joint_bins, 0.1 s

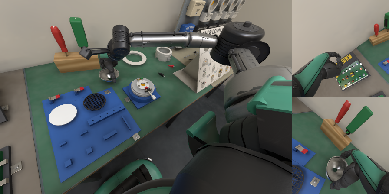R joints 111 58 -103 116 57 -64 66, 563 -181 837, -1 0 -100, 100 1 -1, 89, tips 15 -5 125, 24 99 126, 7 99 125, -10 41 58, -21 41 53. L joints 123 63 -73 104 83 -93 40, 541 265 1102, 0 0 -100, -100 0 0, 0, tips 33 -78 95, 28 -109 121, 5 -40 64, -10 -38 59, -22 -37 55. Torso joints 154. Base. Head -37 41. Camera 171 -50 1186, 42 -45 -78, -58 -80 15

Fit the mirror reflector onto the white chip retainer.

132 141 132 137 138 129 111 196 128 128 128 128 128 128 128 128 128 128 128 128 128 128 128 128 128 128 128 128 128 128 0 128 128 128 128 128 128 128 128 128 128 128 128 128 128 128 128 128 128 128 128 128
